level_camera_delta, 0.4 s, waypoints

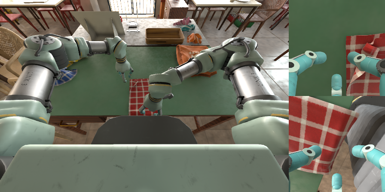R 32 503 216, -10 99 1, -18 0 -98, 56, tips 0 -36 147, 31 18 147, -31 18 147. L -136 529 485, 1 100 0, 86 -1 50, 40, tips 0 28 147, 24 -14 147, -24 -14 147. Base. Head 0 58. Camera 1388, 0 85 53, 100 0 0

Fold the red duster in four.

R548500500501479504504t500498500i502501500m498501500 L500500500500500500501t500500500i499501500m500500500 B500500500 E499499
